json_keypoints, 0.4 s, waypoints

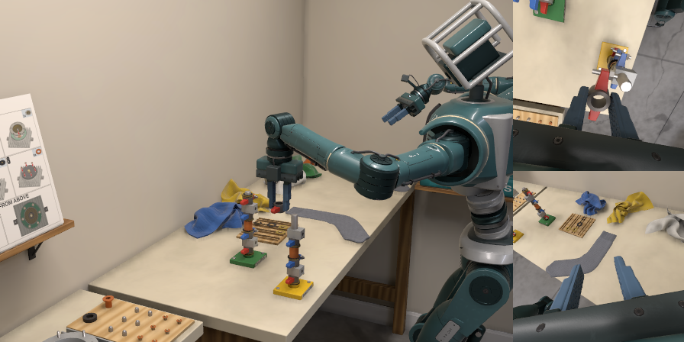R 358 -331 1147, 63 53 -57, 64 -76 -1, 43. L 429 427 1062, 1 -1 -100, -100 1 -1, 29. Base. Camera -209 1794 1605, 44 -85 -29, -89 -46 0
{"right": {"points": [283.1, -394.6, 1215.2, 337.9, -306.7, 1146.9, 378.5, -354.9, 1146.5]}, "left": {"points": [427.6, 427.6, 1182.2, 404.4, 427.0, 1062.0, 452.9, 426.5, 1062.4]}, "base": [0.0, 0.0, 0.000]}

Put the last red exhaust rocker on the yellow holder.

{"right": {"points": [283.0, -394.7, 1215.2, 337.8, -306.8, 1146.9, 378.4, -355.0, 1146.5]}, "left": {"points": [403.2, 417.5, 1181.7, 382.2, 417.0, 1061.5, 426.4, 416.4, 1061.9]}, "base": [0.1, 0.0, 0.000]}
